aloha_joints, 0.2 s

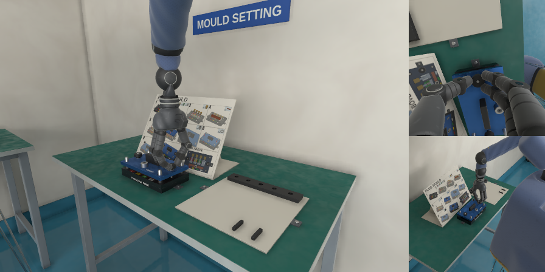R joints 103 37 -121 116 -65 0 -18, 663 -192 862, -1 0 -100, -100 -6 1, 17, tips 0 -21 177, 15 19 178, -15 19 178. Torso joints 713. Base. Camera 378 -854 1136, 51 82 -26, 85 -53 -1
[1.798, 0.652, -2.113, 2.019, -1.139, -0.007, -0.319, 0.11, 0.000, -0.021, 0.177, 0.015, 0.019, 0.178, -0.015, 0.019, 0.178, 0.713, 0.000, 0.000, 0.000]

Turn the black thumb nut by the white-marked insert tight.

[1.772, 0.667, -2.079, 2.018, -1.163, -0.015, 0.099, 0.02, 0.000, -0.010, 0.173, 0.015, 0.012, 0.175, -0.015, 0.013, 0.175, 0.714, 0.000, 0.000, 0.000]
